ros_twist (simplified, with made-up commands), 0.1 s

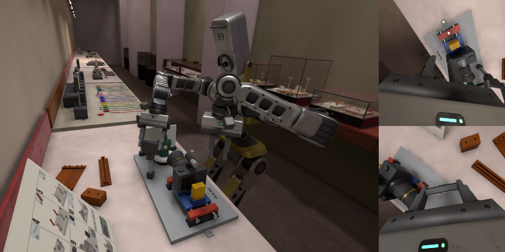R 517 140 984, 33 39 -86, 76 -65 0, 69. L 379 380 1052, 0 0 -100, 76 -65 0, 30. Base. Camera 709 805 1354, -43 -82 -38, -89 44 7

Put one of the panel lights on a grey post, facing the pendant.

right_twist: {linear: {x: 0.000, y: 0.002, z: -0.020}, angular: {x: 0.00, y: 0.00, z: 0.00}}
right_gripper: {position: 0.060}
left_twist: {linear: {x: 0.000, y: 0.000, z: 0.000}, angular: {x: 0.00, y: 0.00, z: 0.00}}
left_gripper: {position: 0.030}
cmd_vel: {linear: {x: 0.000, y: 0.000}, angular: {z: 0.00}}
